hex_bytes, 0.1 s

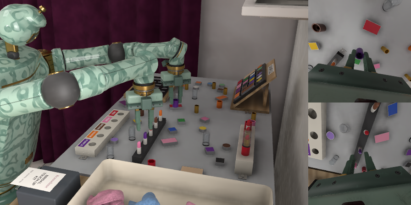R -32 501 983, 0 100 0, 97 0 23, 29. L 86 519 1249, 2 100 2, 97 -2 22, 23. Base. Camera 590, 0 39 92, 100 0 0

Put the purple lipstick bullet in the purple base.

800800800800800800BD07F96D17EF8097F47FFD7C800800800
